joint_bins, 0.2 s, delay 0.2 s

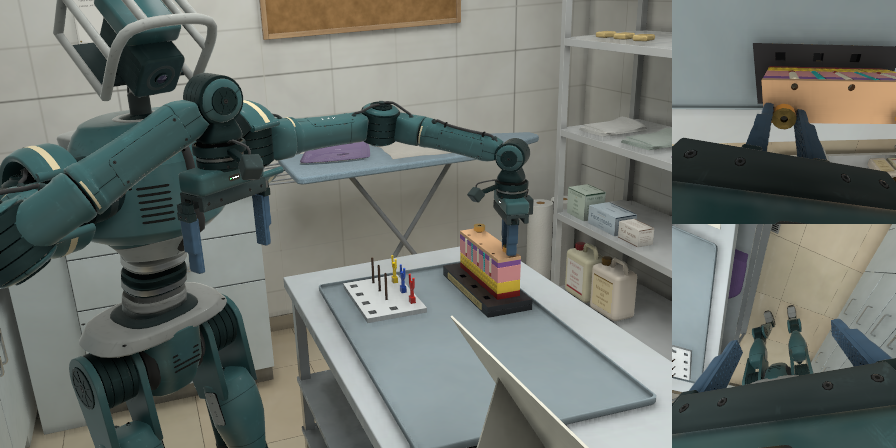R joints 97 34 -66 106 -75 115 -103, 396 -128 1229, 0 0 -100, 0 -100 0, 110. L joints 89 73 -103 60 96 -79 -150, 434 610 992, -2 0 -100, -69 73 2, 27. Torso joints 491. Base. Camera 1110 -698 1573, -63 70 -33, 75 65 -6

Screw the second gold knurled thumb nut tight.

128 128 128 128 128 128 128 255 127 128 129 127 128 128 146 97 128 128 128 128
